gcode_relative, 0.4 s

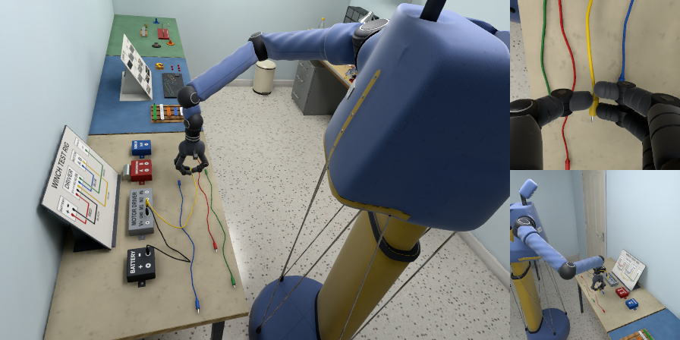R 671 -244 70, 3 3 -100, 93 36 4, 1, tips 0 -14 159, 15 7 160, -15 12 161. Base. Camera 406 808 1017, -1 -77 -64, -99 -9 13

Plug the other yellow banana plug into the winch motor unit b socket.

G91 G1 X26.7 Y-16.4 Z38.2 A24.2 B3.4 C-16.5 S0.0
M100 (thumb) 0.0 2.3 -2.0
M100 (index) 0.0 -2.6 -1.1
M100 (middle) 0.0 -2.0 -1.0
M100 (base) 0.0 0.1 0.1
